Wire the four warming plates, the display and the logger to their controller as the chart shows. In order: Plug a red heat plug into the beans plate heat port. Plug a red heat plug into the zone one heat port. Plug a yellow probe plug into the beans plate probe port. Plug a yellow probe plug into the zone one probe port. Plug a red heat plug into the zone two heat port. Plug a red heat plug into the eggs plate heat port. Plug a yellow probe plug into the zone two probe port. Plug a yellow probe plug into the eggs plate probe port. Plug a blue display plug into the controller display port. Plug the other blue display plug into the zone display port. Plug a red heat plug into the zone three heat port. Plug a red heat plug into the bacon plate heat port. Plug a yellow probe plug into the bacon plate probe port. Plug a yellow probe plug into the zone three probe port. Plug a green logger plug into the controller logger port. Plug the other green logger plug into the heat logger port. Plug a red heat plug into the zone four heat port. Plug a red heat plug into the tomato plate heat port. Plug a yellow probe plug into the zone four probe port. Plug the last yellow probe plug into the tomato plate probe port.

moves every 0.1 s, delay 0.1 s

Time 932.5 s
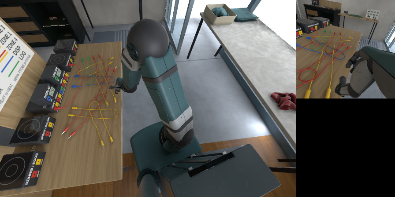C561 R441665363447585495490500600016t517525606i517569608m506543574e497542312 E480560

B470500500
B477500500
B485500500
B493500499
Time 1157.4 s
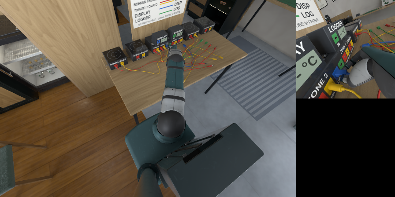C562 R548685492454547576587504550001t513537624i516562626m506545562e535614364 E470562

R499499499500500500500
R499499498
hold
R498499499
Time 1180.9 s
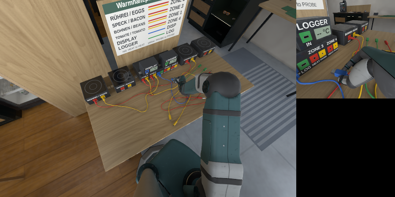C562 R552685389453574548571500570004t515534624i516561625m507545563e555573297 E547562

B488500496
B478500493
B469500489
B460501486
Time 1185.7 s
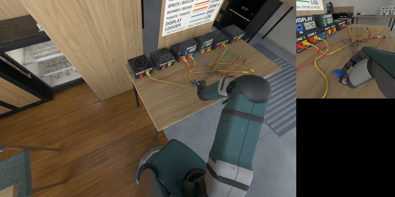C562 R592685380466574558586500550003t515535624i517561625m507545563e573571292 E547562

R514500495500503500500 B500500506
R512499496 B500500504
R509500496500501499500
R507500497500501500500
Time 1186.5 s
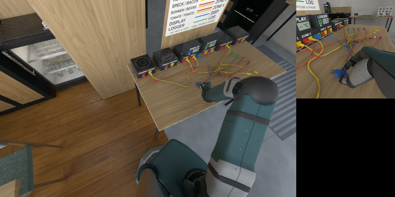C562 R600685377470575559589499546003t515535624i517561626m507545563e576571291 E547562

R499505493501501501500
R498510487501502502500
R499513489
R499513495501501501500
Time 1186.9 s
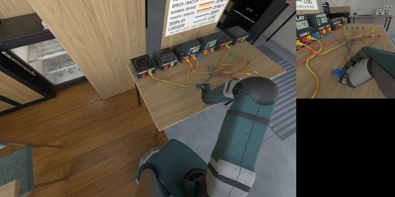C562 R600688374470574560589500545003t515535624i517561626m507545563e577572291 E547562

R499510498504502502500
R500505498508504503500
R500503497511506505500t504515495i502482494
R500504497514507506500t504518493i503479491
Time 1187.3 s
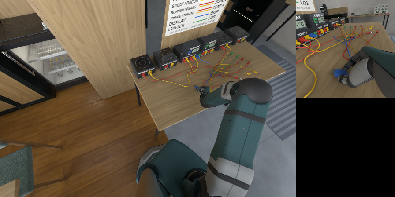C562 R599691373470569566591500542003t515535624i517561626m507545563e578576293 E547562

R500503498515506506500t504521492i503476490
R500503498513505505500t504524490i503473488
R501502498510503503500t504527488i502470486
R501502499507502502500t505530486i503468483
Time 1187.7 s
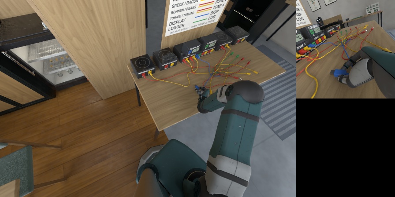C562 R599692372471551581594500534003t516535624i519561626m507545563e579583296 E547562

hold
hold
R500503499502501501500
R500504499503501502500
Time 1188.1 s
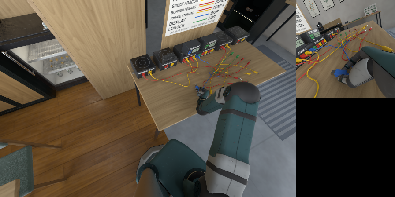C562 R599692372472546584595500532002t516536624i516561625m507545563e579586296 E547562

R500504499503501501500
R500504499502501501500
R500504499
hold
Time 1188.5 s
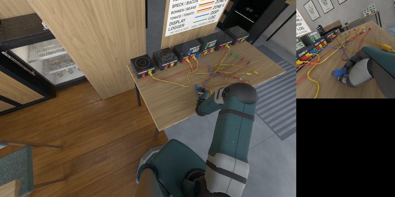C562 R599692373472541587595500531002t516536624i516561625m507545563e579588297 E547562

hold
R503497498497500500500
R506489497495500499500
R509484497494500498500
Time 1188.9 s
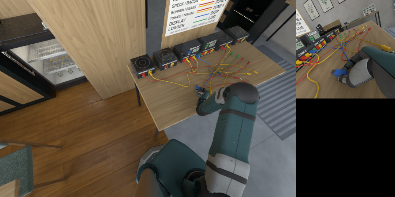C562 R600691372472543586595500531002t516536624i516561625m507545563e579587296 E547562

R512483497494501498500t503523490i504474488
R519485495495502498500t503516494i503481493m500501499
R526487493495504499500t502512496i501485495
R532489491496505499500t503513496
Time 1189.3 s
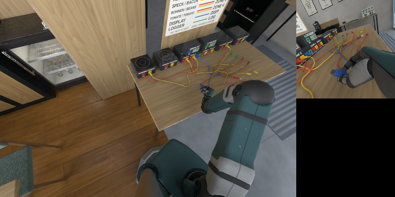C562 R607685370475551582596500529003t516535624i517561626m507546562e581578292 E547562

R536490489496506499500m500499500
R539491489497506499500
R540492490497506499500
R540493490497506499500
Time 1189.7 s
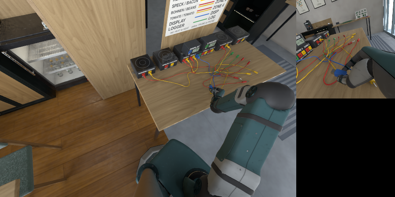C562 R623681366483555581598500521004t516534624i515561625m507545562e586573287 E547562

R540494490498506500500
R539495490498506500500
R537496491498506499500t501514495m500500501
R529497492499504499500
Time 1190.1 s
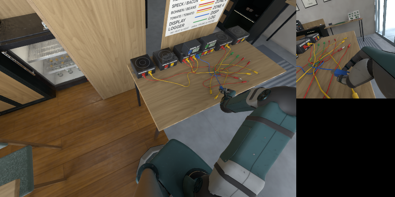C562 R642678361491559581599500511004t516534624i515561625m507545562e594572281 E547562

R520498494499503500500
R511499496
hold
hold
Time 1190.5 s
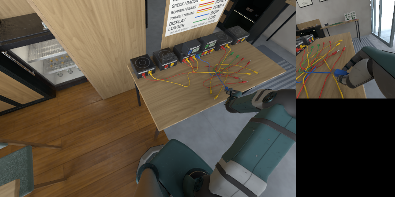C562 R647678360493559580600500508004t516534624i515561625m507545563e596572280 E547562

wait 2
Rt500514495i503485494
B501500505
B502500517
B503500533
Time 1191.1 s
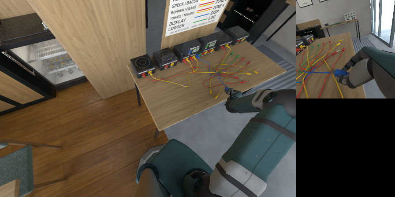C562 R647678360493559580600500508004t515534624i516560625m507545563e595572281 E547562

R499500501 B505500546
B507500557
R500500501 B508500565
B508501570
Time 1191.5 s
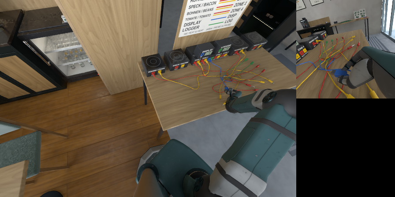C562 R647678360493559580600500508004t514534624i516560625m507545563e596572280 E547562

R499499500 B508501571
B508501568
B507500562
B506500554
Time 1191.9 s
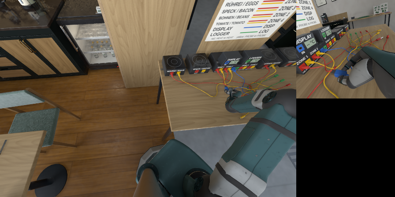C562 R647677360493559580600500508004t514534624i516560625m507545563e596572280 E547562

R500500499 B505500543
B504500530
Rt504514496 B502500514
R501500499
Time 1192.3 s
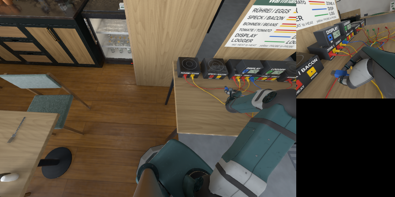C562 R647678360493559580600500508004t513534624i516560625m507545563e596572280 E547562

R501500499501500500500
hold
R500500500500500500500
hold
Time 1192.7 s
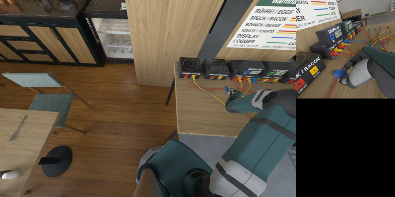C562 R647678360493559581600500508004t514534624i516560625m507545563e596572280 E547562

hold
R500499500
hold
hold
hold
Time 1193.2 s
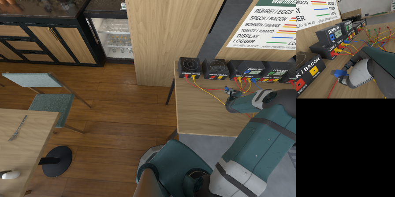C562 R647678360493559581600500508004t514534624i516560625m507545563e596572280 E547562

E488500
E461500
Rt504515495i501486495 E428500
E399500
E385500
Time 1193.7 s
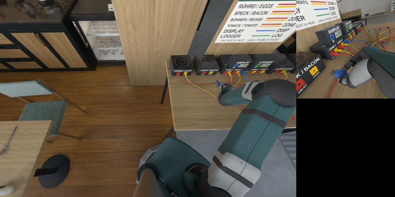C562 R628678379483559579598500522004t514534624i516560625m507545563e588572293 E539562

E389500
E412500
E447500
hold
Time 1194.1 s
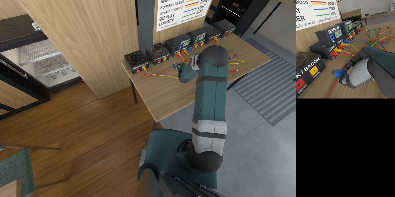C562 R541678424446559560575500566004t515534624i516560625m507545563e547572329 E510562

hold
hold
hold
hold
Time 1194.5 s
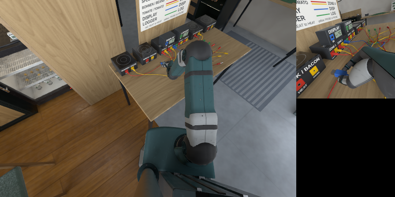C562 R531678426443559558571500570004t515534624i516560625m507545563e542572332 E507562

hold
R504497507500501500500
R509494515
R513493520499502499500
R516491524499502499500
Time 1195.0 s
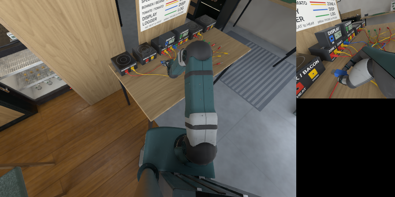C562 R533676431444559558572500569004t516534624i516560625m507545563e544573332 E507562

R517490526499503500500
R516490526499503500500t502517495i503484495
R517490526
R518489526499502499500t501520493i503481493
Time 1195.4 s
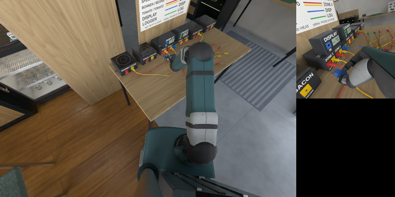C562 R539672441446560559574501567004t516534624i516561625m507545563e546575333 E507562

R518489527499502499500t501516494i502483494
R517490527500502499500t501519493i503480492
R517490526500502500500t502522491i504477490
R516491525499502500500t502521492i504478491
